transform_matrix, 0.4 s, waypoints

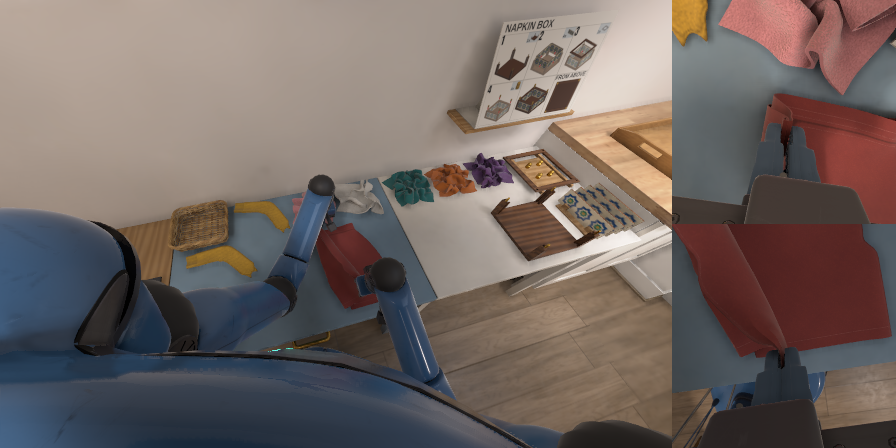R 363 -8 906, 19 12 -97, 52 -86 0, 4. L 563 213 877, 8 13 -99, 51 -86 -7, 8. Base. Camera 99 18 1617, 54 15 -83, 27 -96 0
right matrix: 0.834 0.517 0.194 0.363 0.503 -0.856 0.121 -0.008 0.228 -0.004 -0.974 0.906; gripper: 0.004
left matrix: 0.856 0.511 0.081 0.563 0.499 -0.857 0.130 0.213 0.136 -0.071 -0.988 0.877; gripper: 0.008
base: 0.000 0.000 0.000

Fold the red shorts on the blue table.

right matrix: 0.836 0.514 0.189 0.362 0.502 -0.858 0.111 -0.008 0.219 0.002 -0.976 0.906; gripper: 0.000
left matrix: 0.856 0.511 0.081 0.562 0.499 -0.857 0.130 0.215 0.136 -0.071 -0.988 0.877; gripper: 0.004
base: 0.001 -0.003 0.000
